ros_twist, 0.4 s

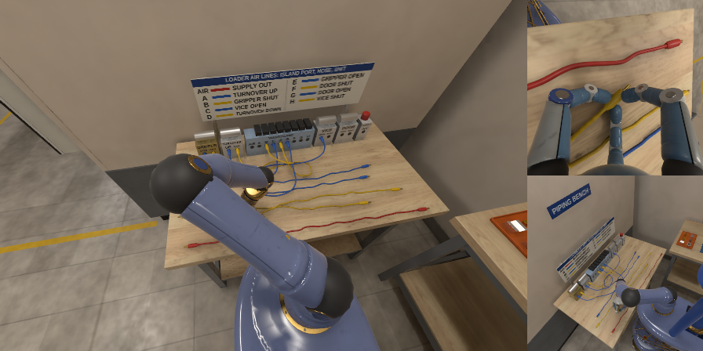R 341 190 6, -16 51 -84, 72 65 26, 17, tips 0 -15 132, 15 9 132, -13 9 132. Base. Head -12 52. Camera 13 135 711, 60 -13 -79, -21 -98 0

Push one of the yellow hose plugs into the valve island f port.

twist: {linear: {x: 0.000, y: 0.003, z: 0.008}, angular: {x: 0.05, y: 0.01, z: -0.01}}
gripper: {position: 0.000}
thumb: {thumb_x: 0.000, thumb_y: 0.004, thumb_z: -0.004}
index: {index_x: -0.007, index_y: -0.006, index_z: -0.007}
middle: {middle_x: 0.009, middle_y: -0.005, middle_z: -0.006}
cmd_vel: {linear: {x: 0.000, y: 0.000}, angular: {z: 0.000}}
head: {pan: 0.00, tilt: 0.00}
